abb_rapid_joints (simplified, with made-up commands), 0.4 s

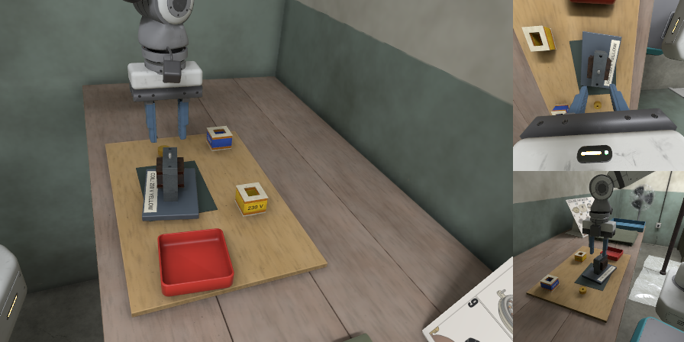R joints -38 11 107 0 61 -64, 418 284 968, 0 0 -100, -98 -22 0, 41. Torso joints 378. Camera 438 -328 1305, 20 81 -56, 98 -17 10
MoveAbsJ [-38.3,10.9,107.4,0.1,61.5,-64.5], v10, fine, tool0;
g_MoveTo 40.5;
Set_torso [378.0];

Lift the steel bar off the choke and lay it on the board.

MoveAbsJ [-35.0,8.7,110.2,0.2,60.6,-55.3], v80, fine, tool0;
